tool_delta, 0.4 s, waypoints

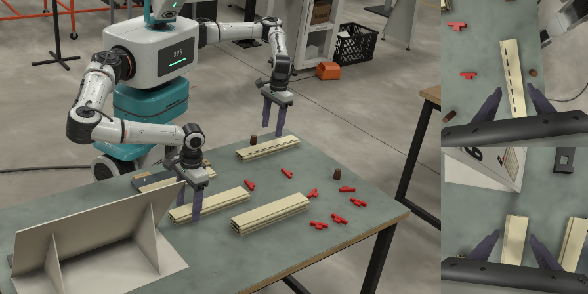R -22 978 1277, 0 100 0, -57 0 82, 82. L 267 908 1715, -1 100 0, -57 0 82, 68. Base. Camera 1006, 4 50 86, 100 -8 0

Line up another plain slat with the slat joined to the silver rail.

R500500501500500499462 L500500500500500500500 B500500500
